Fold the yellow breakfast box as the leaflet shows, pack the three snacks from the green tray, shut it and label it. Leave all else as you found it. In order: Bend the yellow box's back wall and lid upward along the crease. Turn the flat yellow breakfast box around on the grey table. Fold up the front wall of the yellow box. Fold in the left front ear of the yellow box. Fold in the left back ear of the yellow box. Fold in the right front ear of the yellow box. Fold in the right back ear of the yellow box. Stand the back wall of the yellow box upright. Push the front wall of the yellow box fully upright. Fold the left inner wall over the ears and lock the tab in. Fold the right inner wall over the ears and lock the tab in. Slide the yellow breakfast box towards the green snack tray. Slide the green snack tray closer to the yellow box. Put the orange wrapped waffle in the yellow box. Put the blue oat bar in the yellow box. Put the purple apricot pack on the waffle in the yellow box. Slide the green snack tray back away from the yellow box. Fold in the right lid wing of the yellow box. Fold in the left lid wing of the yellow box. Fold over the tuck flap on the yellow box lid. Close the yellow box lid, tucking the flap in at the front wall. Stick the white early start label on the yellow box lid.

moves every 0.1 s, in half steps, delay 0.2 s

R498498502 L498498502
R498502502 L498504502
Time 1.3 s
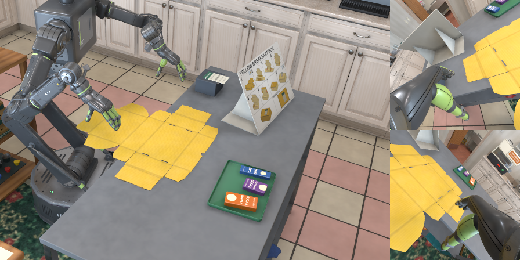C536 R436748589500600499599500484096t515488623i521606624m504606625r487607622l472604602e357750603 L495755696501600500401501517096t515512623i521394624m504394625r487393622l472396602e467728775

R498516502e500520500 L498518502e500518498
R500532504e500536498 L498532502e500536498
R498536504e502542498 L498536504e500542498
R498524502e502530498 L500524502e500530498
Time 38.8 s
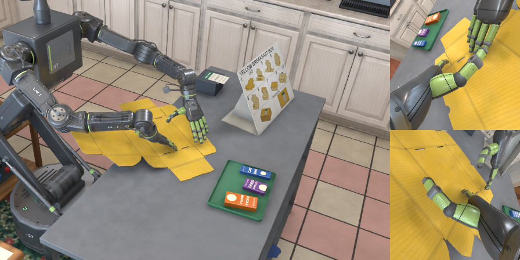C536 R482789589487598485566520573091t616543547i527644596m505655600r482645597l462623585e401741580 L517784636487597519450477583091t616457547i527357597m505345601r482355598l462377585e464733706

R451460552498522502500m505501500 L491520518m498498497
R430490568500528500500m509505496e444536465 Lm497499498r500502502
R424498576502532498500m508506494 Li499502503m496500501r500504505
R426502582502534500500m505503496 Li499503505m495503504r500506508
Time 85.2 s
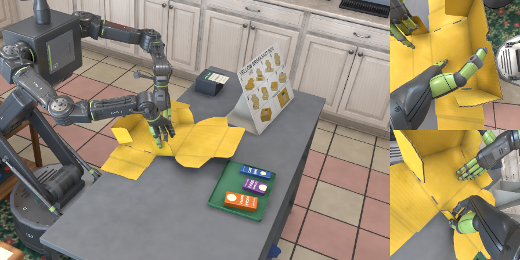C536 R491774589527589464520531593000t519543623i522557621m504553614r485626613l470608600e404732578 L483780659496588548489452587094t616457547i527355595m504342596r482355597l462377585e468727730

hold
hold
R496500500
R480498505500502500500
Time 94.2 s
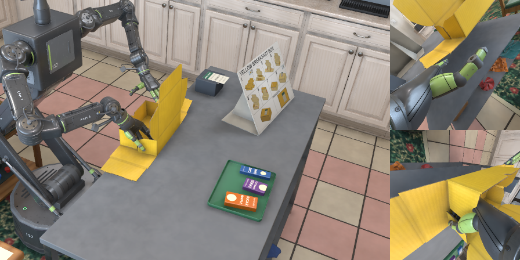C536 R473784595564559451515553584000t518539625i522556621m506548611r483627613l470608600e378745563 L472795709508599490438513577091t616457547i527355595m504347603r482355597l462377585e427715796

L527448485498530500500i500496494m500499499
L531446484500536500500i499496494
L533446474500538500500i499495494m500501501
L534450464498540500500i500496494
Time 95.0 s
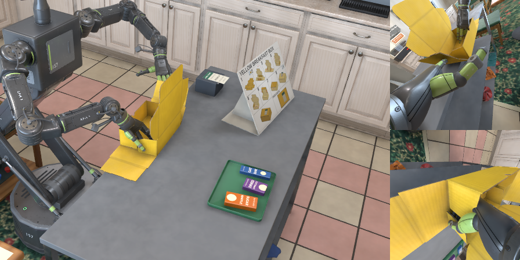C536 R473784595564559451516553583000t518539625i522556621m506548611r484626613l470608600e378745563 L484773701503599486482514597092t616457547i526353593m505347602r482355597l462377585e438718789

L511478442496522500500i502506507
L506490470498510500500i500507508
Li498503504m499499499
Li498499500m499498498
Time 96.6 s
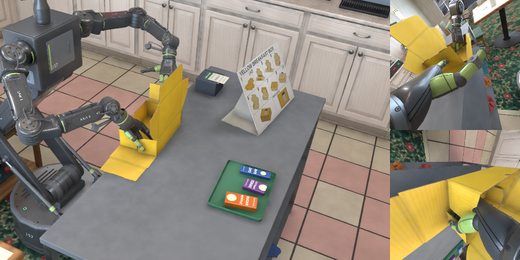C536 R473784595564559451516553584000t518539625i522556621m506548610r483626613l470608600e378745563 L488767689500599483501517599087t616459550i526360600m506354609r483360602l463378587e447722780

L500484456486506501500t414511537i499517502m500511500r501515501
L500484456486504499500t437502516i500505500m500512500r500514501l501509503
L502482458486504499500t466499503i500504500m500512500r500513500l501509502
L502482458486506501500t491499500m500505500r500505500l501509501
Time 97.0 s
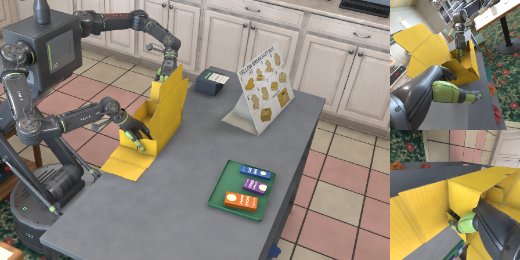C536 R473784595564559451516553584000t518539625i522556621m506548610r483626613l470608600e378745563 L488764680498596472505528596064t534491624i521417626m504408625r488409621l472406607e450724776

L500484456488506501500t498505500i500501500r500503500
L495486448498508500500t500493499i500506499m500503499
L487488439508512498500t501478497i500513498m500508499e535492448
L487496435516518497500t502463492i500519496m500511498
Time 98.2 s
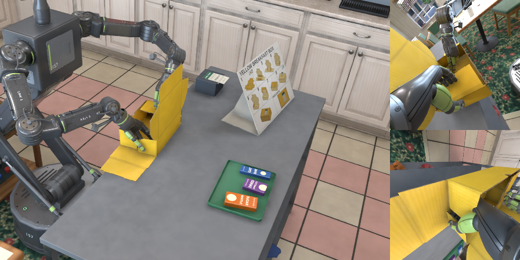C536 R473784595564559451516553584000t518539625i522556621m506548610r483626613l470608600e378745563 L487767655498600495533505594053t515486624i521419626m504417625r487419622l473417609e466723745

L504544508516502493500e503498486
L504542506512500495500i500502500m500502501
L502538506510500497500i500503500m500503500
L502522502
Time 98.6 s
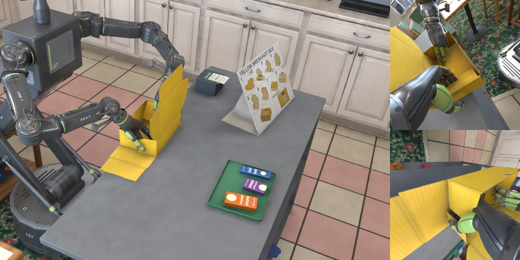C536 R473784595564559451516553584000t518539625i522556621m506548610r483626613l470608600e378745563 L488777657505599512536488592055t515487624i521418626m504416626r487419622l473417609e468722740

L500508500502500498500i500503499m500503499
hold
Lm500502499
hold
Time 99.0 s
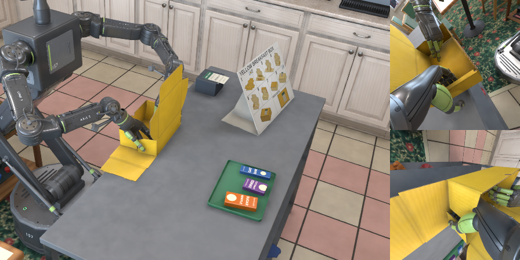C536 R473784595564559451516553584000t518539625i522556621m506548610r483626613l470608600e378745563 L489782658506599516536483592053t515487624i521420625m504419626r487419622l473417609e468724739

Lt500495501m500501500r500505500l500506500
L500500500498500502500i500500501
L500500500494500502500t500495500r500505500l500505500
L500500500492500504500t500496500r500499500l500505500
L500498500492500504500t500496500m500500499r500499500l500505500
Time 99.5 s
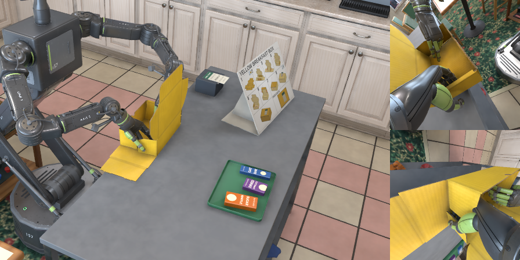C536 R473784595564559451516553584000t518539625i522556621m506548610r483626613l470608600e378745563 L489782658506599514536485592048t515482625i521419626m504419625r487422622l473423609e467725740

L502498500494500504500t499496500m500500499l500505500
L502500500494500504500t499496500m500501500l500505500
L500500500492500502500t500496500m500500501l500505500
L500500500492500502500t500496500l500499500
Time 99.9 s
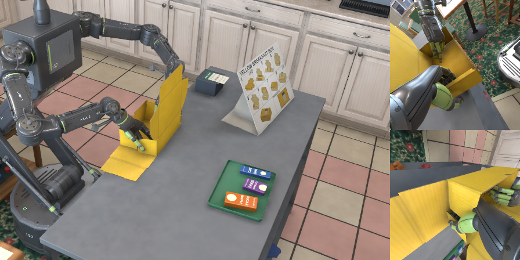C536 R473784595564559451516553584000t518539625i522556621m506548610r483626613l470608600e378745563 L489782658503600508537491593044t515478625i521419626m504419625r487421622l473428609e467726741

L500500500492500504500t500496500m500499500l500499500
L502500500494500504500t500496500
L502500502494500504500t500496500
L502500500492500504500t500496500
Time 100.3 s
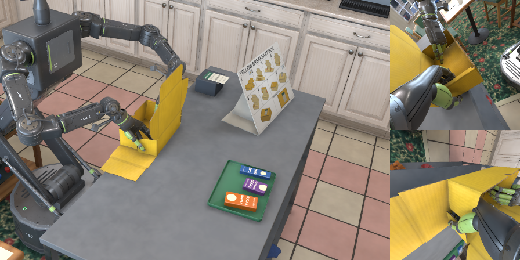C536 R473784595564559451516553584000t518539625i522556621m506548610r483626613l470608600e378745563 L489782658501600502537497593039t515473625i521419626m504418625r487421622l473427609e466728743

L500500500492498504500t500496500
L500500500494498502500t500497500
L500500500494500502500t500496500l500501500
L502500500492500504500t500496500l500501500
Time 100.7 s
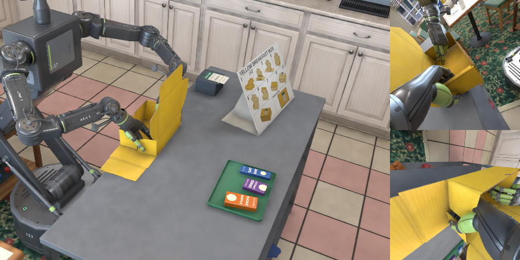C536 R473784595564559451516553584000t518539625i522556621m506548610r483626613l470608600e378745563 L489782658499600497537503593035t515468625i521419626m504418625r487421622l473427609e465729745

Lt500496500
Lt500494498i500504500m500502500r500501500l500496500
Lt502480491i499512498m500506499r500503499
Lt504468483i499519496m500510498r500505499
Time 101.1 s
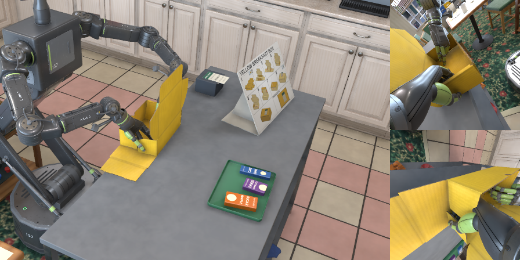C536 R473784595564559451516553584000t518539625i522556621m506548610r483626613l470608600e378745563 L489782658497600493537507593032t515466625i521419626m504418625r487421622l473426609e465731746

Lt504467482i499519496m500510498r500505499
Lt504469483i500519496m500508498r500505500l500502500
Lt504470484m500508498
hold
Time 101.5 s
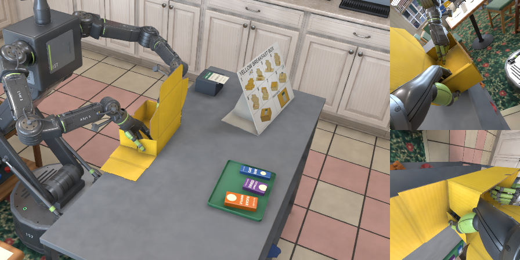C536 R473784595564559451516553584000t518539625i522556621m506548610r484626613l470608600e378745563 L490783659497600493537507593021t516460622i521425625m504424624r487424621l473423609e464731746

Li499517496r501505499l500502500
L496494494496500502500
L496494494490500503500t504470484m500505499
L496494494486500505500t504469483i500516496m501506499l500502500
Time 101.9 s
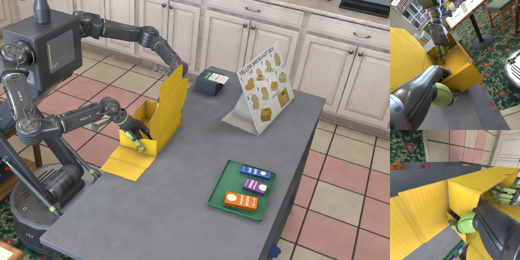C536 R473784595564559451516553584000t518539625i522556621m506548610r484626613l470608600e378745563 L490783659497600493536508593017t516459622i521428625m504427624r488427621l473426609e464731747

L496494492486502505500r500503500
L496492492486502505500t504471484i500515496m500506499r500504500
L495492490486500505500i499515496l499502500
L497490490490500503500t503472485r500504499
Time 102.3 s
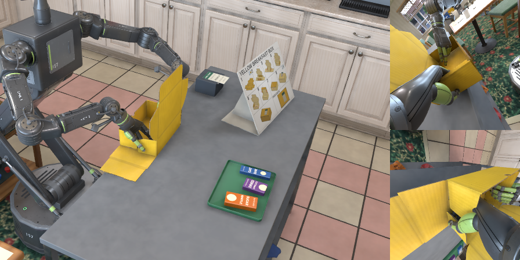C536 R473784595564559451515553584000t518539625i522556621m506548611r484625614l470608600e377745562 L490783659494598484537518591010t516456621i521431624m504430624r488429621l473427609e463734749

L497490490l500502500
L497492490496500502500i500512497l501502500
Lr500502500
Ll501503500
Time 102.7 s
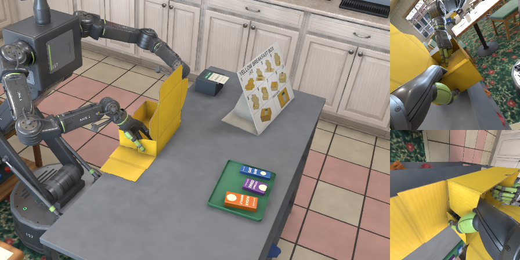C536 R473784595564559451515553584000t518539625i522556621m506548611r484625614l470608600e377745562 L490783659493598481537521591008t516456622i520433624m504432624r488432620l473428609e462735749

Ll500502500
L495492490498498502500r500502500l500502500
L495492488504498498500
L495492486512498495500e511476489
L493492486518500493500r500501500
L493492486520500491500t503471485i500513496m500504499r500504499l500502500
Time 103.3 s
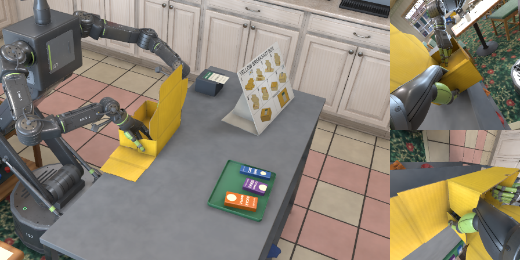C536 R473784595564559451515553584000t518539625i522556621m506548611r484625614l470608600e377745562 L490783659494599484537517591008t516455622i521433625m504432624r488432621l473429609e463733748

L493492486522500491500
L493494486522500491500t503471484
L493494484522500491500t504470484i499513496m501504499r500503499l499502500
Rt500520493r501504498 L493494484520502491500m501505499
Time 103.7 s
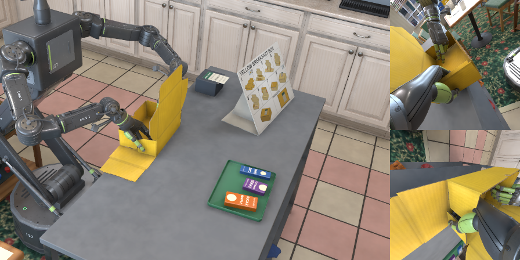C536 R473784595564559451515553584000t518539625i522556621m506548611r484625614l470608600e377745562 L490783659499600498537502593005t516454622i521435624m504433623r488433621l473431609e465729745

Rt498520492r502506496 L493496486514502495500
Rt497520492r504507496 L495496488
Rt496521492r507508495
Rt495521492r510508495 Ll500499500
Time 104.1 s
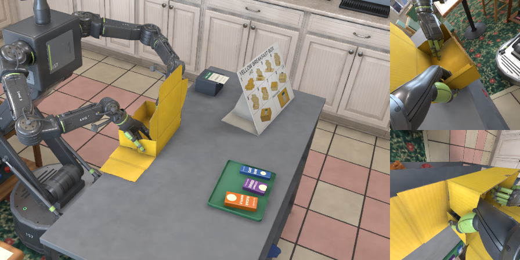C536 R473784595564559451515553583000t518539625i521556621m506548611r482625613l470608600e377745562 L490783659505599513537486592004t515454623i521436624m505435623r487435620l472433609e467725740

Rt494521491r511510493
Lm500504498
L494498492498500500500t503473485i500510497l500501500
L496500492490500507500t502480490i500506498m500501499r500501500
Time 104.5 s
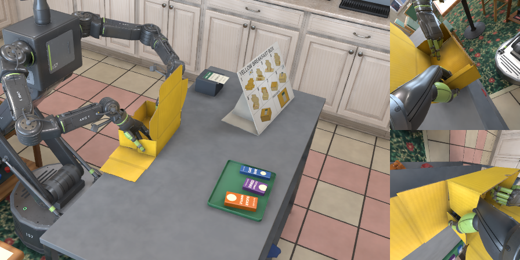C536 R473784595564559451516553584000t517539625i522556621m506548611r483626614l470608600e377745562 L490783659505599513537486592004t515454623i521436624m505435623r487435620l472432609e467725740

R494530494 L498502494483500519500t501486494i500503499m500499500
L500506494479498525500t501490496i500501500r500500501l500499500
L500510494479498525500t500492497i500500501m500499501
L498516492487500523500t500493498i500499501
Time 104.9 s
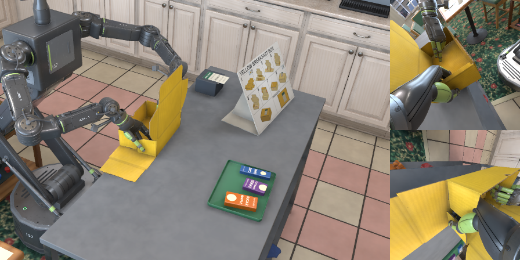C536 R473784594564559451516553584000t517539625i522556621m506548611r484626614l470608600e377745562 L490783659497600505537497593005t515455623i521435624m504434623r487434620l472433609e466727741

L499520490499500520500t500494498m500498501r500502499
L499522490507500514500t501492497m500498501r500501500
L498524492509500511500i500500499
L496528494508500508500t501491496
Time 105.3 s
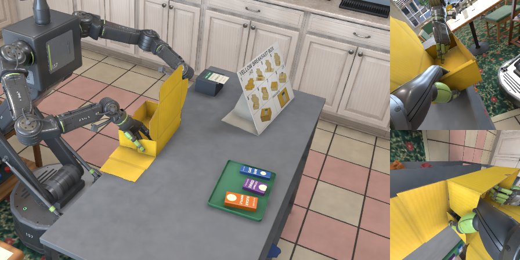C536 R473784594564559450516552584000t517539625i522556620m506548611r484626614l470608600e377745562 L490785659482598498536508593010t515458624i521434625m504432624r487435621l472431609e466732740

L496534494t501491497m500499500r500499500
L498540496508500508500i500499500
L496544496t500491497
L496544498
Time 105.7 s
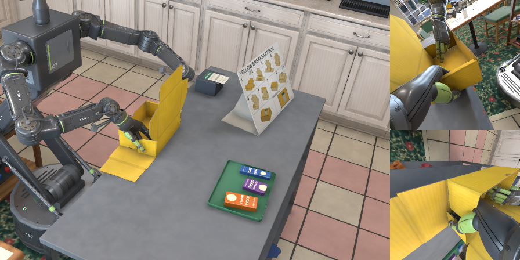C536 R473784594564559450517553583000t517539625i522556621m506548611r484627614l470608600e377745563 L490786658482598499536507593012t516459624i521434624m504431624r487434621l472432609e466733737

hold
hold
L496536498t499493498i500499501m499498501r500499501l501499500e499504482
L494528500509500511500t499505500i500494501m499494501r500493501l500494501
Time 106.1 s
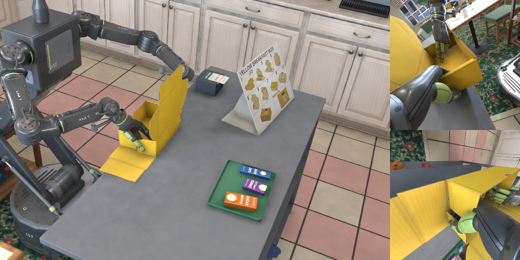C536 R473784594564559450517553583000t517539625i522556621m506548611r484627614l470608600e378745563 L490786658483599499536508593012t517459625i521433624m505431624r488435621l472432609e466733737

L494522498510500509500t498521500i500489501m499490501l500493500
L494514498508500506500t499524500i500488500m500489501r500487501l500490500
L494508500t499522499i500492500m500490501r500488500l500490500
L494496500506502504500t500514499m500493501r500490500l501492500
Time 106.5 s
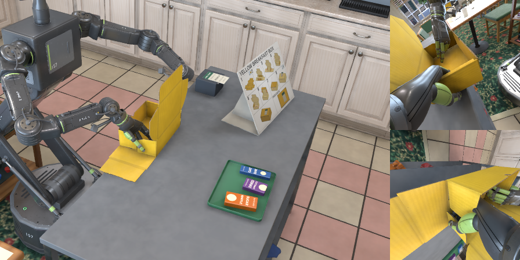C536 R473784594564559450517552584000t517539625i522556620m506548611r484627614l470608600e377745563 L490786658484599499536507593030t515471625i521425625m504426624r488430621l471426609e466732738

L494462498508502494500l501497500
L494428496511502485500t500502500m500501500r500499500
L496406496511502479500t500499500
L494408496511500479500r500501500e508438506
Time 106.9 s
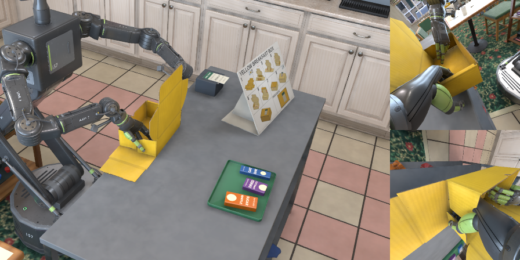C536 R473784594564559451516552584000t517539625i522555620m506548610r484627614l470608600e377745562 L489778658489599503537501593055t515488624i521420625m504418625r488418622l472417610e467727740

L489420483515492481500e509436490
L484438467519484485500
L480460453520476491500
L481478447520470495500
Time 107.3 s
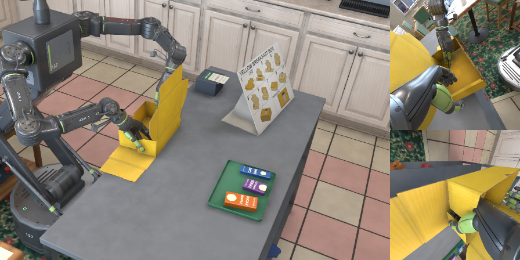C536 R473784594564559451516552584000t517539625i522555620m506548610r484627614l470608600e377745562 L488763656502599512532488594053t515487624i521420625m504419625r488419622l472417610e468717740

L479488443520468495500
L479496445522470495500
L481516449520472497500
L484538455516476497500
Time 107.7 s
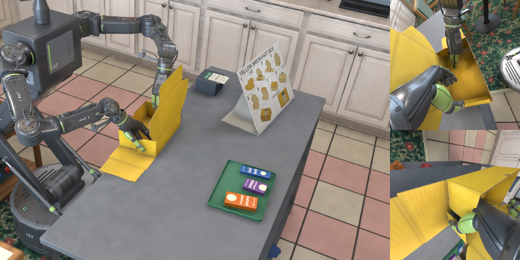C536 R473784594564559451516552584000t517539625i522555620m506548610r484627614l470608600e377745562 L483758644502595530508470595053t515487624i521420625m504419625r488419622l472417610e469708724

L491562474510484499500e496512464
L498574492
L500580500
L500578502
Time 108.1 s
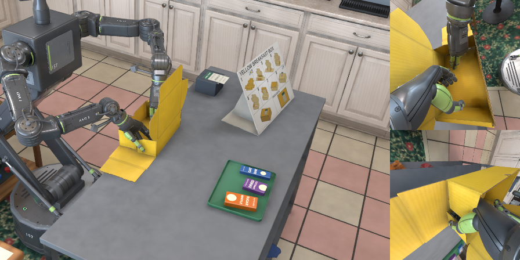C536 R473784594564559451517552584000t517539625i522555620m506548610r484627614l470608600e377745563 L481769638498592538496462592053t515487624i521420625m504419625r488419622l472417610e469710715

L502566506500500500500
L502552508502500498500
L502528506
hold
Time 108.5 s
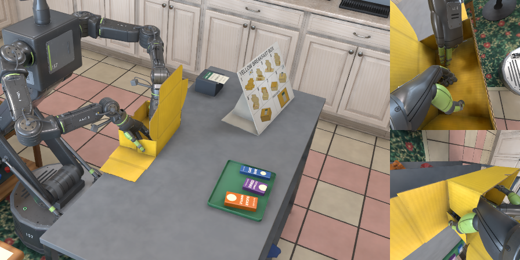C536 R473784594564559451517552584000t517539625i522555620m506548610r484627614l470608600e377745562 L481783638498593538496462592051t515487624i521422625m504420625r488419622l472417610e468718715

hold
R482530501486504503500 L495514510504506502500i500496501m500498501
R470530506486510503500 L491514514504512500500
R459530512488514503500t499520492r502501499 L487514517506514500500i500495501
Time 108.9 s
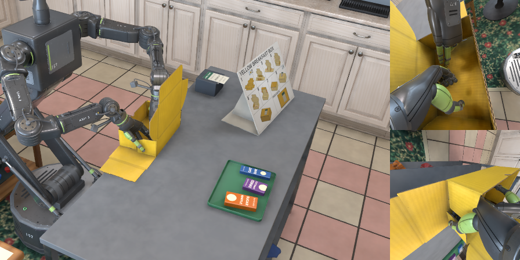C536 R473784594564559450517552583000t517539625i522556620m506548611r484627613l470608600e377745563 L481783638499593537496463593050t515487624i521422625m504421625r488419622l472417610e469718715

R459530512486512505500t498520492r504501498 L487512517506514500500i500493501m500497501
R470528508486508505500r506501498 Li500492501
Rt496521491r509500498 Lm500496501
Rt495521491r511498500 Li500492501
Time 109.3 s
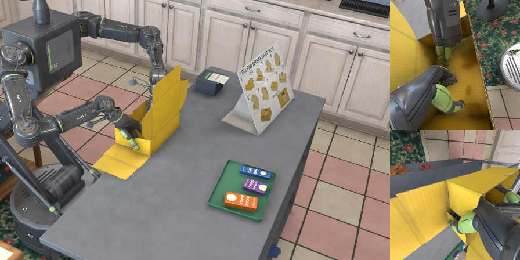C536 R467784596559559445523553582000t517539625i521555620m506548610r482629611l470608600e376747562 L479783640503593537505463593050t515487624i521423625m504421625r488419622l472417610e469718717

Rr511496502 Li500491501
hold
Li500490501
Rt500515494i499493496m499497498r502499502
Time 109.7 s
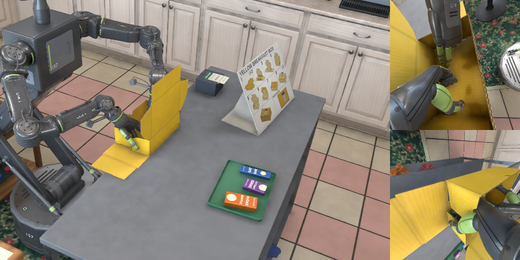C536 R467784597559558444524553581000t517538625i521555620m506547610r482628611l470608600e376747563 L479783640502593537505463593051t515487624i521422625m504420625r488419622l472417610e469718717

R488526497t500505498i500498499m500499499r501500500 Lm500496501
R490522495t500499500i500501500m500501500r500500499 Li501489500
R494520496t500497500i500504501m501503501
R494514498492502504500t500496500i500506501m501505502r503500500 Li501488500
R488492495501504510500t499477499i500524504m503519509r505494505l501499501
